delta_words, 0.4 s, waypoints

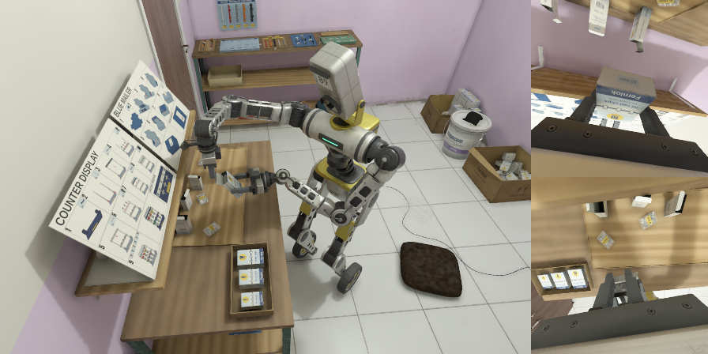R -242 811 878, -3 100 0, -18 0 98, 20. L -171 891 891, -98 -1 -18, 18 1 -98, 67. Base. Camera 1104, -3 69 72, 100 4 0

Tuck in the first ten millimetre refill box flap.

R left 6 down 26 near 1 tipaway 1 tipright 4 L right 0 close 3 B500500500
